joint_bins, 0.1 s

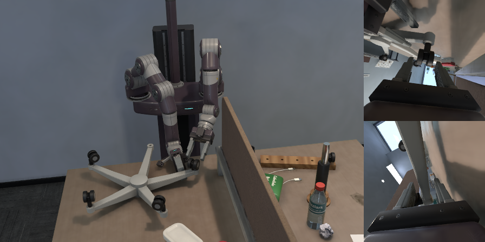R joints -35 50 62 63 23 -85 -80, 534 38 60, 98 21 -1, -5 20 -98, 50. L joints -3 19 38 108 -26 -41 10, 535 101 145, 75 -33 -57, 39 92 -3, 55. Torso joints 647. Base. Camera 2008 119 1146, -87 -4 -49, -2 100 -5

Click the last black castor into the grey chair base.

124 123 131 133 133 126 129 135 135 117 127 140 122 129 130 150 128 128 128 128
